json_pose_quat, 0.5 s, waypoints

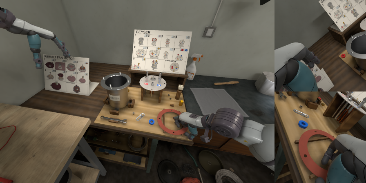R 586 -180 21, 0 0 -100, 78 63 0, 22, tips 24 29 133, 25 87 135, 9 54 93. L 628 502 380, 1 0 -100, -98 20 -1, 119, tips 21 14 152, 30 -130 154, 6 -130 154. Base. Head 11 40. Camera 227 16 579, 76 14 -64, 19 -98 0
{"right": {"position": [0.586, -0.180, 0.021], "rotation": [0.000, -0.432, -0.902, 0.000], "gripper": 0.022, "thumb": [0.024, 0.029, 0.133], "index": [0.025, 0.087, 0.135], "middle": [0.009, 0.054, 0.093]}, "left": {"position": [0.628, 0.502, 0.380], "rotation": [0.003, -0.634, 0.773, -0.003], "gripper": 0.119, "thumb": [0.021, 0.014, 0.152], "index": [0.030, -0.130, 0.154], "middle": [0.006, -0.130, 0.154]}, "base": [0.000, 0.000, 0.000], "head": [0.189, 0.694]}

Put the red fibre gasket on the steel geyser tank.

{"right": {"position": [0.587, -0.180, 0.015], "rotation": [-0.002, -0.437, -0.900, -0.002], "thumb": [0.024, 0.028, 0.133], "middle": [0.009, 0.055, 0.093]}, "left": {"rotation": [0.001, -0.638, 0.770, -0.001]}}
